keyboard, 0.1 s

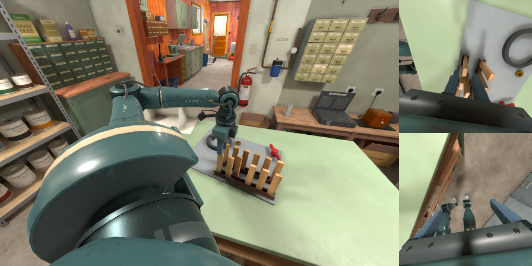R 390 311 -80, 0 100 0, 46 0 -89, 110. L 87 380 427, 0 100 0, 49 0 87, 30. Base. Head 63 35. Camera 1390, 0 58 81, 100 0 0

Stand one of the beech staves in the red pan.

L> f3 s1 x11
